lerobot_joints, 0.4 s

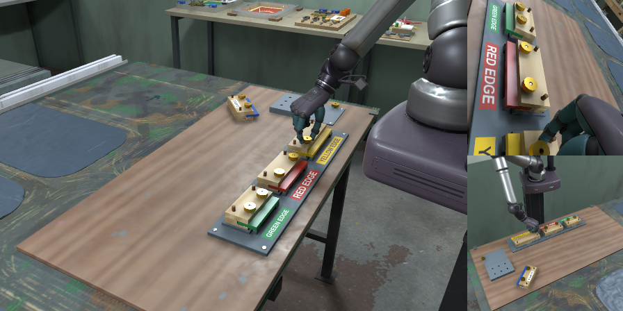R joints 63 59 33 107 12 34 -122, 411 -129 61, 0 0 -100, 36 93 0, 10, tips 16 28 124, 16 62 125, 7 45 63, -11 43 56, -22 42 51. Torso joints 777. Base. Camera -96 808 602, 55 -67 -50, -77 -64 1
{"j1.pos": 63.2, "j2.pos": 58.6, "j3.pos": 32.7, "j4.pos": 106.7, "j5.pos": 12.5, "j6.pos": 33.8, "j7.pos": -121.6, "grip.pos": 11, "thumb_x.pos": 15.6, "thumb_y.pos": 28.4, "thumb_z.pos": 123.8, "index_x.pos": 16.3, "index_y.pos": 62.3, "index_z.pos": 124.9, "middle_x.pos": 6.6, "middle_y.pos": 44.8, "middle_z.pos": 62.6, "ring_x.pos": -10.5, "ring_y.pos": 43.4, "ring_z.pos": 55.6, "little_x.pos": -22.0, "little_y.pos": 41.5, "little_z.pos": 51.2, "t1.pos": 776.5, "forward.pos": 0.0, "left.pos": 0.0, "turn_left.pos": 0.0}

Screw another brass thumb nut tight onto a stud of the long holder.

{"j1.pos": 82.3, "j2.pos": 68.5, "j3.pos": 50.9, "j4.pos": 127.4, "j5.pos": 30.7, "j6.pos": -22.0, "j7.pos": -103.2, "grip.pos": 0, "thumb_x.pos": 17.9, "thumb_y.pos": 46.9, "thumb_z.pos": 117.9, "index_x.pos": 18.3, "index_y.pos": 46.9, "index_z.pos": 119.8, "middle_x.pos": 6.6, "middle_y.pos": 44.8, "middle_z.pos": 62.5, "ring_x.pos": -10.8, "ring_y.pos": 43.7, "ring_z.pos": 55.3, "little_x.pos": -21.3, "little_y.pos": 40.8, "little_z.pos": 51.4, "t1.pos": 776.3, "forward.pos": 0.0, "left.pos": 0.0, "turn_left.pos": 0.0}
